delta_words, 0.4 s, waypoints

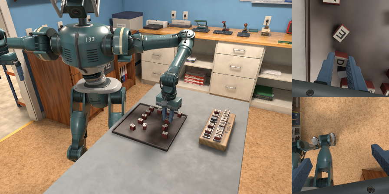R -660 413 916, 0 100 0, -100 0 9, 110. L 100 590 816, 1 100 1, -85 0 53, 23. Base. Camera 1488, 0 50 87, 100 1 0

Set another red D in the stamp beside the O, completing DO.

R right 0 L right 7 up 55 near 7 close 8 B500500500
